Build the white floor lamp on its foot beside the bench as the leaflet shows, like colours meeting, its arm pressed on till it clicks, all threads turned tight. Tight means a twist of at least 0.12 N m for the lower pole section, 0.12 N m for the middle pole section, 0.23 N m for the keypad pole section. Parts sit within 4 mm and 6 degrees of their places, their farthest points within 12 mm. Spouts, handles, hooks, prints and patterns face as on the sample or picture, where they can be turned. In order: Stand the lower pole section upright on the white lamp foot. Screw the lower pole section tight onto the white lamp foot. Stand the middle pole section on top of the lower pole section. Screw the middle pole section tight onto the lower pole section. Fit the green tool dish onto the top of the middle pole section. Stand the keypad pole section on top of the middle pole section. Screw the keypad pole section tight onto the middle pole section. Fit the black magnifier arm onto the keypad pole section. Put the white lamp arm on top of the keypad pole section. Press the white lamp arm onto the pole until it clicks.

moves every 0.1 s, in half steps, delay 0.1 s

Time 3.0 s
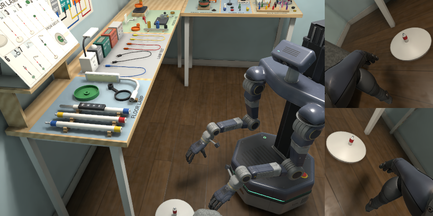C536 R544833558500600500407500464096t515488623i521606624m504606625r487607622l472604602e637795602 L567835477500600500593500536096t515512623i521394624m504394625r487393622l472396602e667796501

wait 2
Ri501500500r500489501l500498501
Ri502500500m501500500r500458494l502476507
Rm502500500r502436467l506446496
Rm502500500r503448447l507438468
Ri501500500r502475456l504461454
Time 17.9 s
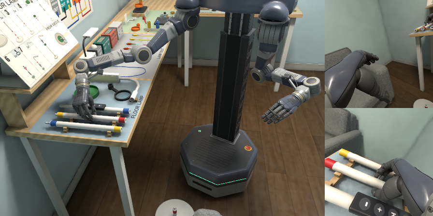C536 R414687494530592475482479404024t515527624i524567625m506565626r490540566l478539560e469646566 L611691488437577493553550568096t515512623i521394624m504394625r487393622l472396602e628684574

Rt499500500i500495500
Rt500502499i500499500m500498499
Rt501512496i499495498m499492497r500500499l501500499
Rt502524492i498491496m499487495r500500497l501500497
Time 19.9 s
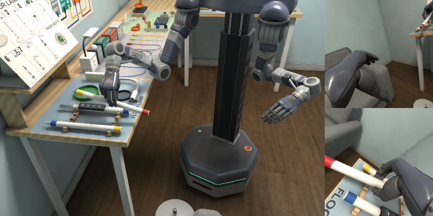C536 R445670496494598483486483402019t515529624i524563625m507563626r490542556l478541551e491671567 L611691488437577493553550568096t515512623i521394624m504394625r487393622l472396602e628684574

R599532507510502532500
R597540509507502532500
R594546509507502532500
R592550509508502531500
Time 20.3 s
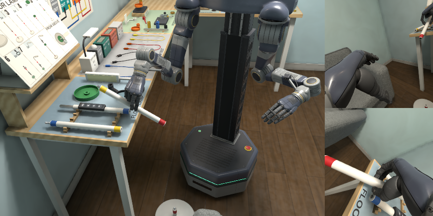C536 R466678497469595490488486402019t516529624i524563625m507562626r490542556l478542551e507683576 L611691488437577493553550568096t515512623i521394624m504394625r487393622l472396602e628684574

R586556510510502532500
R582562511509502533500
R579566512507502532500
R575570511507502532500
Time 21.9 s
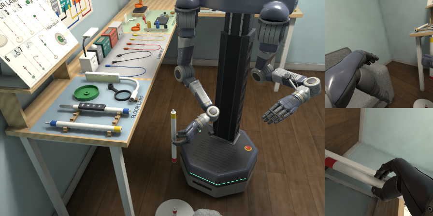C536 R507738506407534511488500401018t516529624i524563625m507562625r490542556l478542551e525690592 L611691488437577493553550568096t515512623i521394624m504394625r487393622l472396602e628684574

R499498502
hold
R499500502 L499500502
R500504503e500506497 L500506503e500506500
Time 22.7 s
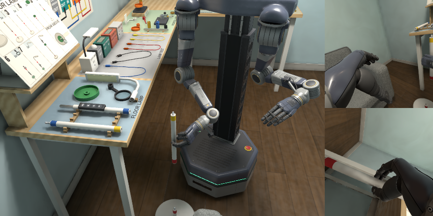C536 R507742506407534511488500401018t516529624i524563625m507562625r490543556l478542551e525693591 L611695488437577493553550568096t515512623i521394624m504394625r487393622l472396602e628687574

R499538502e501540498 L500538503e500540500
R502544501e501540496 L502544501e500540500
R502548501e501538493 L502550501e500538503
R500542503e500538497 L499544502e500538503
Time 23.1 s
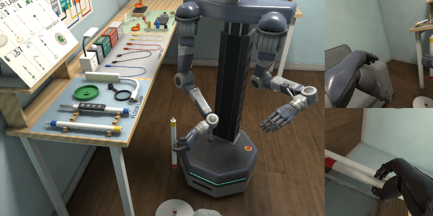C536 R507752506407534511488500401018t516529624i524563625m507562625r490543556l478542551e525701591 L611705488437577493553550568096t515512623i521394624m504394625r487393622l472396602e628695574

R500536503e500540500 L500536503e500540500
R502536501e501540498 L500538503e500540500
R502538501e501540498 L500540503e500540500
R499536502e502540501 L500536503e500540500
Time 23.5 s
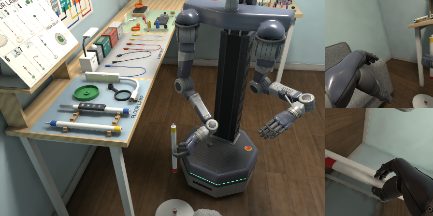C536 R507761506407534511488500401018t516529624i524563625m507562625r490543556l478542551e525710591 L611714488437577493553550568096t515512623i521394624m504394625r487393622l472396602e628704574

R499536502e500540500 L500536503e500540500
R502538501e501540498 L499540502e500540500
R502536501e501540498 L499538502e500540500
R502534501t499527490e500540500 L500536503e500540500
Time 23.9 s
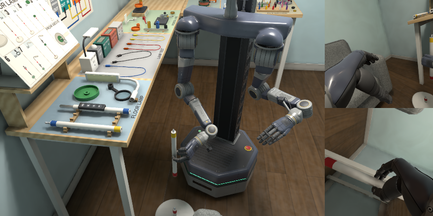C536 R507770506407534511488501401018t516529624i524563625m507562625r490543556l478542551e525719591 L611723488437577493553550568096t515512623i521394624m504394625r487393622l472396602e628712574

R499538502e500540500 L500538503e500540500
R499540502e500540500 L502538501e500540500
R502536501e500540500 L502538501e501540498
R502534501e500540500 L499536502e500540500
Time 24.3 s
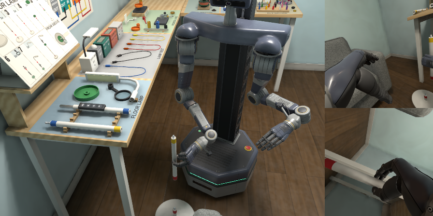C536 R507779506407534511488501401018t515529624i524563625m507562625r490543556l478542551e525728591 L611732488437577493553550568096t515512623i521394624m504394625r487393622l472396602e628721574

R500538503e501540498 L499540502e500540500
R499538502e501540498 L500540503e500540500
R500536500e501540498 L500536503e500540500
R502534501e500540500 L500534503e500540500
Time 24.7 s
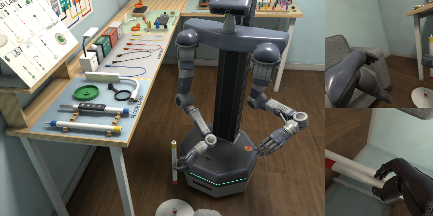C536 R507788506407534511488500401018t515529624i524563625m507562625r490543556l478542551e525736591 L611741488437577493553550568096t515512623i521394624m504394625r487393622l472396602e628730574

R502538501e501540498 L502538501e500540500
R499538502e501540498 L502540501e500540500
R500538500e501540498 L499540502e500540500
R502536501e502540501 L499536502e500540500
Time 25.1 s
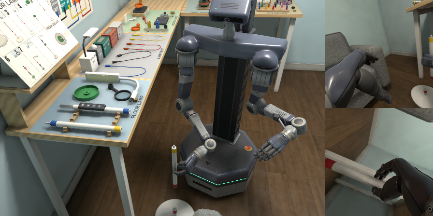C536 R507797506407534511488500401018t515529624i524563625m507562625r490543556l478542551e525745591 L611750488437577493553550568096t515512623i521394624m504394625r487393622l472396602e628739574

R502536501e500540500 L500536503e500540500
R499538502e500540500 L500538503e500540500
R499538502e500540500 L502538501e500540500
R502538501e501540498 L500540500e500540500
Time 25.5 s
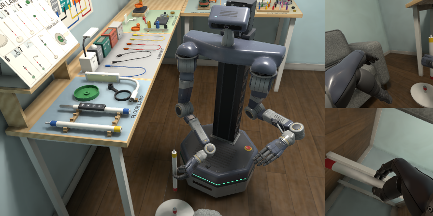C536 R507806506407534511488500401018t515529624i524563625m507562625r490543556l478542551e525754591 L611758488437577493553550568096t515512623i521394624m504394625r487393622l472396602e628748574

R502536501e500540500 L499538502e500540500
R500538500e501540498 L500540503e500540500
R499536502e500540500 L500538503e500540500
R502536501e500540500 L500536500e500540500
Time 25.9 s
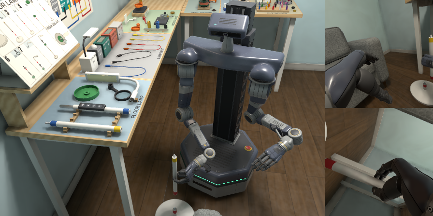C536 R507815506407534511488501401018t515529624i524563625m507562625r490543556l478542551e525763591 L611768488437577493553550568096t515512623i521394624m504394625r487393622l472396602e628757574

R502538501e501540498 L500538500e500540500
R500536500e500540500 L500538503e500540500
R499530502e500540503 L500532503e500540500
R500524503t501526490i498488496m499485492e500540506 L502524501e501540496
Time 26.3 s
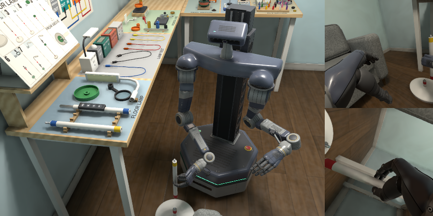C536 R507823506407534511488500401018t515529624i524563625m507562625r490543556l478542551e525772591 L611776488437577493553550568096t515512623i521394624m504394625r487393622l472396602e628766574

R502518501e500528503 L500518500e500530497
R500510500e501514498 L499512502e500516500
Re501504498
hold
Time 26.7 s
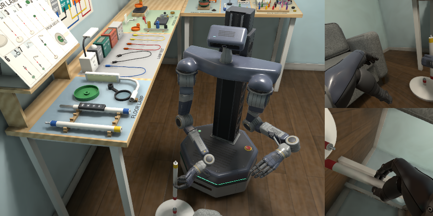C536 R507827507407534511488500401018t515529624i523563625m507562625r490543556l478542551e525778592 L611780488437577493553550568096t515512623i521394624m504394625r487393622l472396602e628772574

hold
hold
Rm498487494r500497501
hold
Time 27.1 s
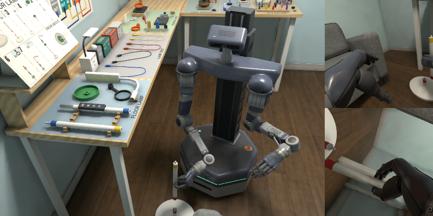C536 R507827507407534511488500401018t515529624i523563625m507562625r490543556l478542551e525778592 L611780488437577493553550568096t515512623i521394624m504394625r487393622l472396602e628772574

Rm499487494r500497501
Rr500497502
hold
hold
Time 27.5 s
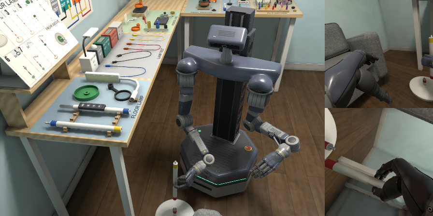C536 R507827507407534511488500401018t515529624i523563625m507562625r490538558l478542551e525778592 L611780488437577493553550568096t515512623i521394624m504394625r487393622l472396602e628772574

hold
hold
hold
hold
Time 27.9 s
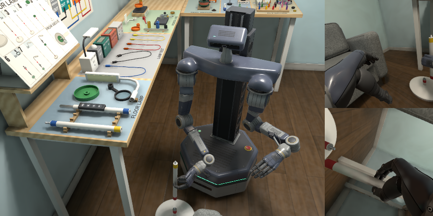C536 R507827507407534511488500401018t515529624i523563625m507562625r490537559l478542551e525778592 L611780488437577493553550568096t515512623i521394624m504394625r487393622l472396602e628772574

hold
R499498502
hold
hold
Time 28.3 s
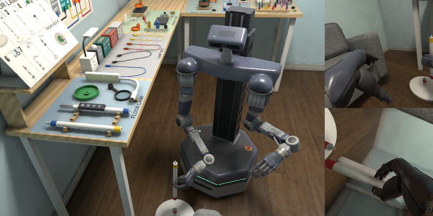C536 R507827507407535511488500401018t515529624i523563625m507562625r490537559l478542551e525778592 L611780488437577493553550568096t515512623i521394624m504394625r487393622l472396602e628772574

R500498500
hold
R500498497
R499498492
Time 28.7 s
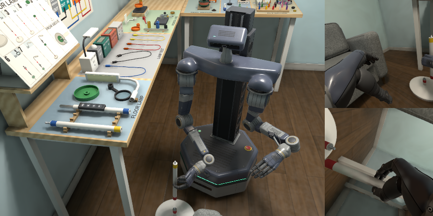C536 R507827507407534511488500401018t515529624i523563625m507562625r490537559l478542551e525778592 L611780488437577493553550568096t515512623i521394624m504394625r487393622l472396602e628772574

R497500485
R496502471
R496502458500500497500
R495504456
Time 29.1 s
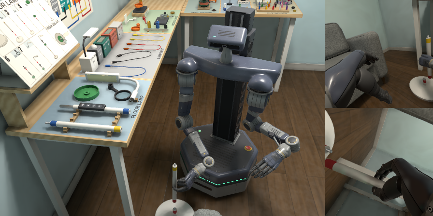C536 R506828501407535511488500401018t515529624i523563625m507562625r490537559l478542551e525778587 L611780488437577493553550568096t515512623i521394624m504394625r487393622l472396602e628772574

R495506462500500497500
R498506472500500497500
R499504483500500497500
R500506494
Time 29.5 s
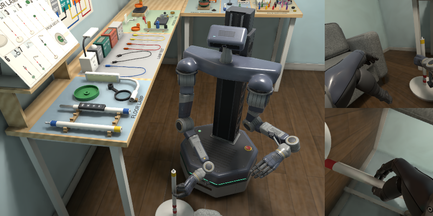C536 R505829494408536512488501401018t515529624i523563625m507562625r490537559l478542551e525776578 L611780488437577493553550568096t515512623i521394624m504394625r487393622l472396602e628772574

R500506500
R502506501
R500506500
R500508500
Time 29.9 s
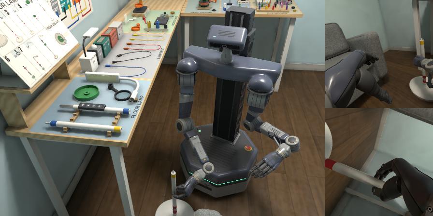C536 R505831493408537511488501401018t515529624i523563625m507562625r490537559l478542551e525775577 L611780488437577493553550568096t515512623i521394624m504394625r487393622l472396602e628772574

R502508501
hold
R500498500
hold
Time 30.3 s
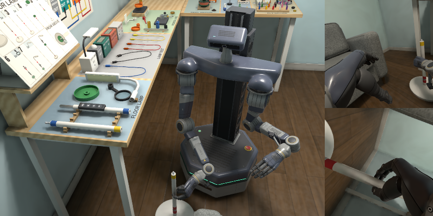C536 R505833493408537511488501401018t515529624i523563625m507562625r490537559l478542551e525775576 L611780488437577493553550568096t515512623i521394624m504394625r487393622l472396602e628772574

hold
R500502500t500520493i499491497m499490495
R500506500t500507498i500497499m500496499
Rt500499500i500501500m500501500
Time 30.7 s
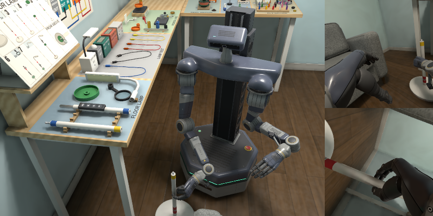C536 R505833493408537511488501401019t515529624i523563625m507563625r490537559l478542551e526775575 L611780488437577493553550568096t515512623i521394624m504394625r487393622l472396602e628772574

R502498501t500499500i500503500m500503500
R508496499t500498500i500504500m500504500
R516494500t500497500i500504500m500504500
R513494500t500496500m500505500r500501503l500498504
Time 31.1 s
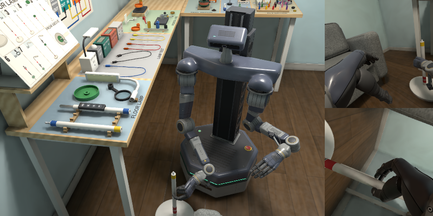C536 R506833493408537511488501401025t516526624i524567625m507566625r490537559l478542551e526774575 L611780488437577493553550568096t515512623i521394624m504394625r487393622l472396602e628772574

Rt500497500i500502500l500499503
Rt500499500i500502500r500502505l501498506
Rl500500503
Rr500501503l500500503
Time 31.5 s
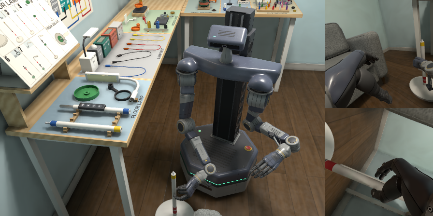C536 R507833493408537511488501401032t515523624i524570625m507570625r490539563l478540556e526774575 L611780488437577493553550568096t515512623i521394624m504394625r487393622l472396602e628772574

R500492500l500500502e500494500 L500490500e501494498
R500478500r500501501e500480500 L500478500e501480498
R499464502r500501501e500466500 L499464502e498466499
R499454502l500500501e499460504 L500452503e498460499
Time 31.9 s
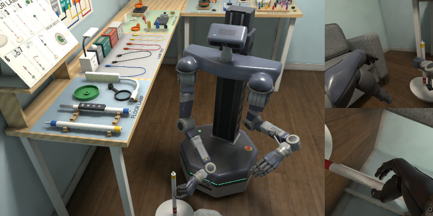C536 R507829493408537511488501401032t515523624i524570625m507570625r490540565l478540558e526773575 L611776488437577493553550568096t515512623i521394624m504394625r487393622l472396602e628770574

R499448502e498460506 L500448503e500460497
R502454501e499460502 L500454500e500460497
R502456501l501499501e500460500 L500456500e500460497
R500458500e500460500 L499458502e500460500
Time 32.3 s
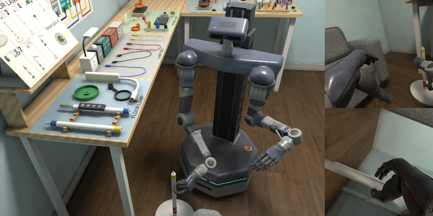C536 R507819493408537511488501401032t515523624i524570625m507570625r490540566l478540559e526764576 L611766488437577493553550568096t515512623i521394624m504394625r487393622l472396602e628762573

R499462502e501460498 L500462503e500460503
R499462502e501460498 L502462501e500460500
R500458500e500460500 L500458500e500460500
R500458500e500460500 L499458502e500460500
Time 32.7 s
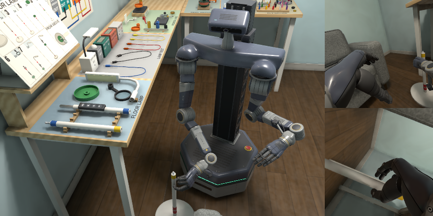C536 R507810493408537511488501401032t515523624i524570625m507570625r490540566l479539560e526755576 L611757488437577493553550568096t515512623i521394624m504394625r487393622l472396602e628753573

R499464502e501460496 L500464503e500460503
R499474502e504458493 L500474503e500460506
Re504476493 Le500476503
R502496501
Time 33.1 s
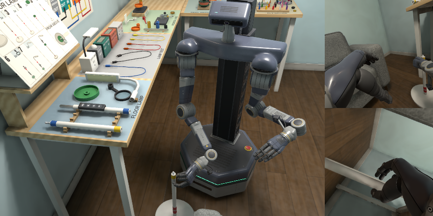C536 R507803493408537511488501401032t515523624i524570625m507570625r490540566l479539560e526746575 L611750488437577493553550568096t515512623i521394624m504394625r487393622l472396602e628743574

hold
hold
hold
R504470501499496492500
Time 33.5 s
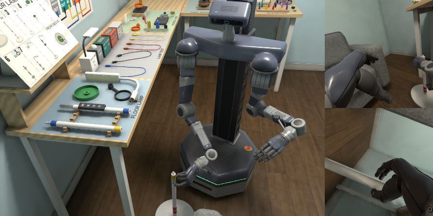C536 R507803493408537511488501401032t515523624i524570625m507570625r490540566l479539560e526745575 L611750488437577493553550568096t515512623i521394624m504394625r487393622l472396602e628743574

R504442501498492480500
R488442505498490475500
R472456508499486470500
R476472506499486467500
